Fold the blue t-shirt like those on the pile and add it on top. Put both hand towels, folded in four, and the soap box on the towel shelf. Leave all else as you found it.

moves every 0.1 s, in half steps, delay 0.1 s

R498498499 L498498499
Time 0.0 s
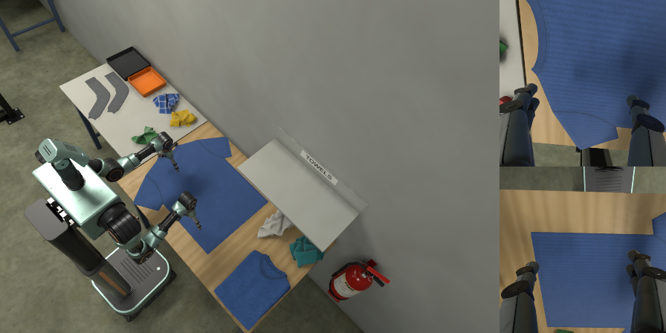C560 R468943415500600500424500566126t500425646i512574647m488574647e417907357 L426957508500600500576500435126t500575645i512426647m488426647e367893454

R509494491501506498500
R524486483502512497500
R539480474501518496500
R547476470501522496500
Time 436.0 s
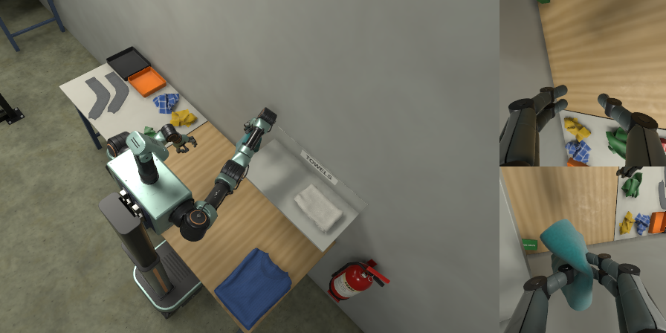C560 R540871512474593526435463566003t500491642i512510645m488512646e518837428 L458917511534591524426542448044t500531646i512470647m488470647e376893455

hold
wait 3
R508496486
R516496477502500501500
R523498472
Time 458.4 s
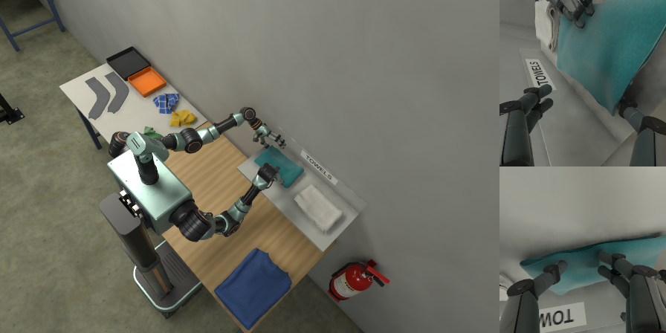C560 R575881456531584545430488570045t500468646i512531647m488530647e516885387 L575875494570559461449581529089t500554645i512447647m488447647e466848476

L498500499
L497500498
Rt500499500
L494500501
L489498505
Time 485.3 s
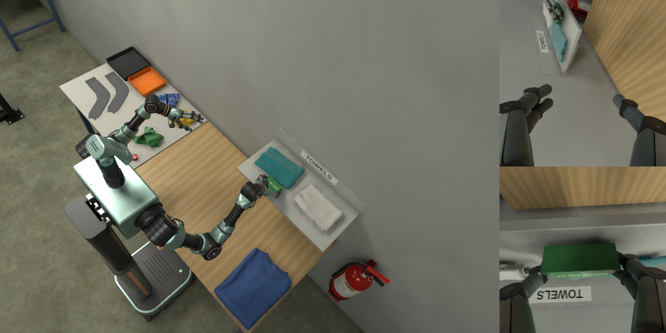C560 R569882440551569551429500571085t500446645i512548646m488548646e496885359 L468859509585553495447585503090t500554645i512447647m488447647e368883483

R498504496
R498504496
R500504497
R498504499
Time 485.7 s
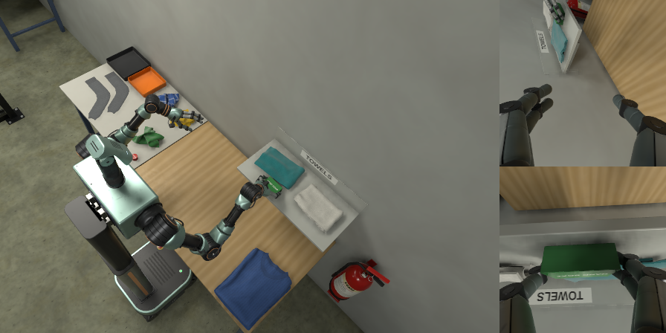C560 R570883439551569551430500571085t500446645i512548646m488548646e496885359 L468859509585553495447585503090t500554645i512447647m488447647e368883483

R498504499
R498498499
hold
R498498499
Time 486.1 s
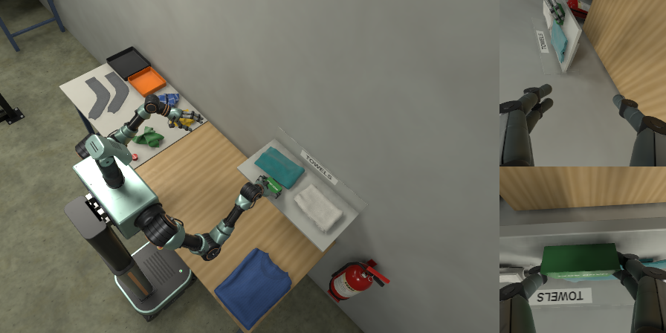C560 R570883439551569551430500571085t500446645i512548646m488548646e496885359 L468859509585553495447585503090t500554645i512447647m488447647e368883483

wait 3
Rt500515501i500487500m500488500
Rt500506500i500495500m500495500
Rt500499500i500501500m500501500
Rt500498500i500502500m500502500
Rt500497500i500503500m500503500
Rt500497500i500504500m500504500
Rt500492500i500511500m500511500
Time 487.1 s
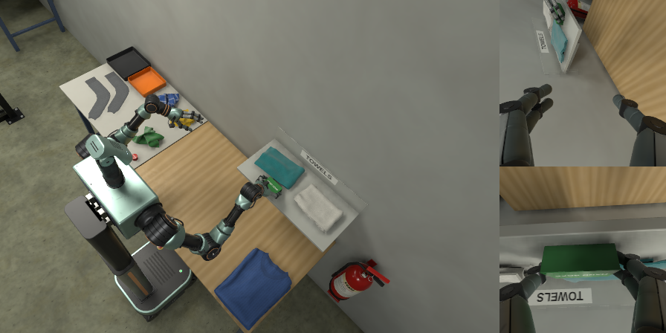C560 R570883439551569551430500571090t500443645i512550646m488550646e496885359 L468859509585553495447585503090t500554645i512447647m488447647e368883483

Rt500490500i500514500m500515500
Rm500512500
Rt500497500
hold
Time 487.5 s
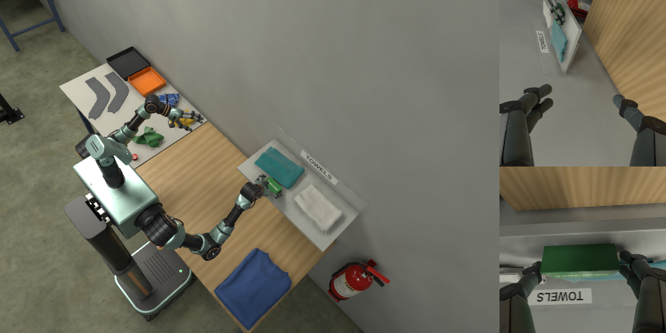C560 R570883439551569551430500571113t500434645i512563647m488564647e495885359 L468859509585553495447585503090t500554645i512447647m488447647e368883483

hold
hold
hold
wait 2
R490482490
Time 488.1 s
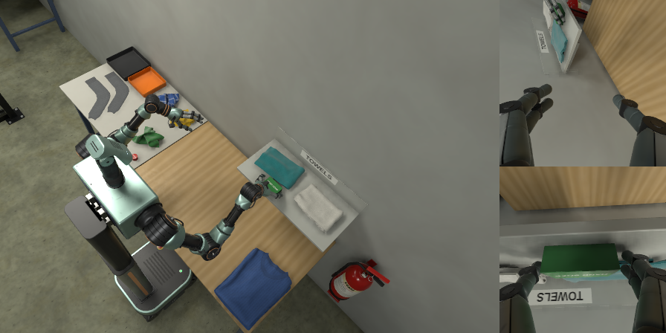C560 R570883439551569551430500571115t500433645i512565647m488565647e495885359 L468859509585553495447585503090t500554645i512447647m488447647e368883483

R480464483
R474450474499500502500
R472446470
R473438466498502503500
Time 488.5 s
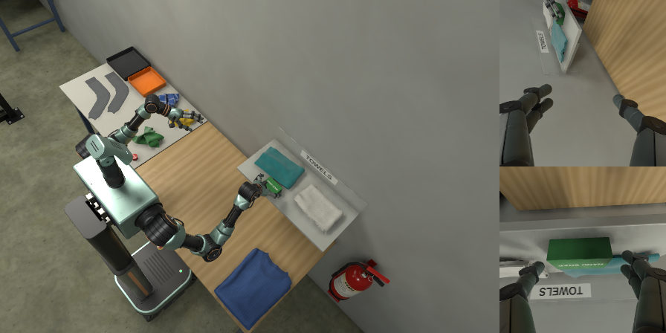C560 R566877437551570550430500571115t500433645i512565647m488565647e497884357 L468859509585553495447585503090t500554645i512447647m488447647e368883483

R473430458495504506500
R478428455495504506500
R481430452495504506500
R485436452495506506500
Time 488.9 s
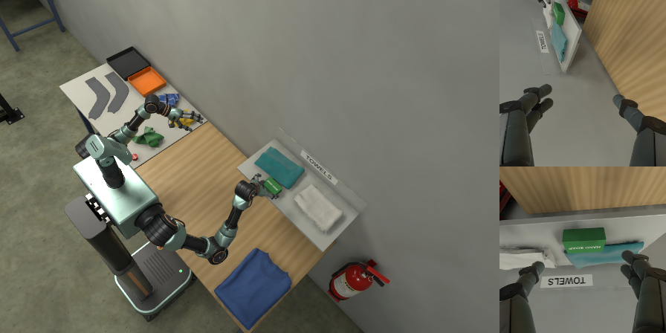C560 R561864428550572548431500572115t500433645i512565647m488565647e505879353 L468859509585553495447585503090t500554645i512447647m488447647e368883483

R490440453494504505500
R492450460495504504500
R495460466496504505500
R497476480
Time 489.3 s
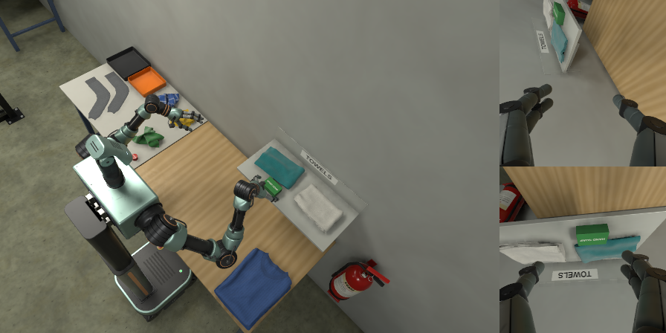C560 R559852419549576543434500575115t500433645i512565647m488565647e515869347 L468859509585553495447585503090t500554645i512447647m488447647e368883483

hold
hold
hold
hold
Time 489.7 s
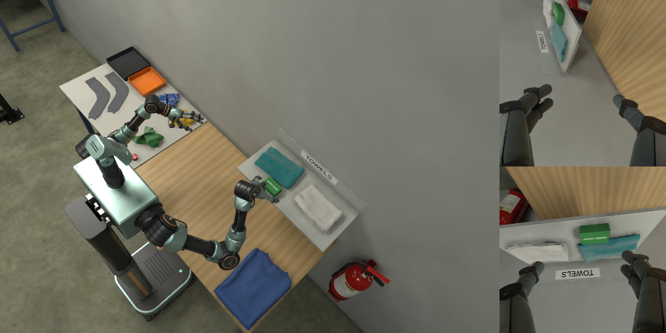C560 R559849417548577542434500575115t500433645i512565647m488565647e517866345 L468859509585553495447585503090t500554645i512447647m488447647e368883483

hold
hold
hold
hold
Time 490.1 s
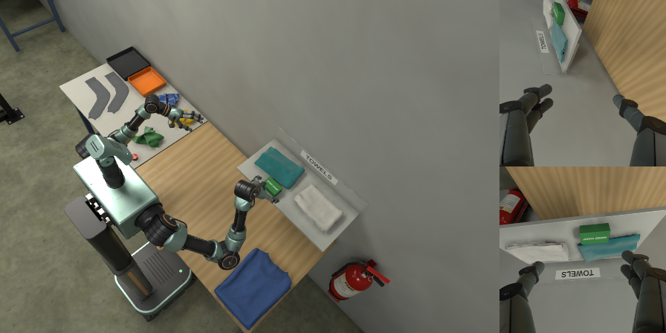C560 R559849417548577542434500575115t500433645i512565647m488565647e517866345 L468859509585553495447585503090t500554645i512447647m488447647e368883483

hold
hold
hold
hold
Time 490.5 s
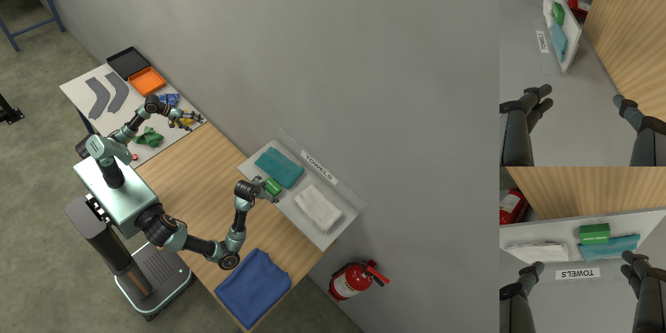C560 R559849417548577542434500575115t500433645i512565647m488565647e517866345 L468859509585553495447585503090t500554645i512447647m488447647e368883483

done
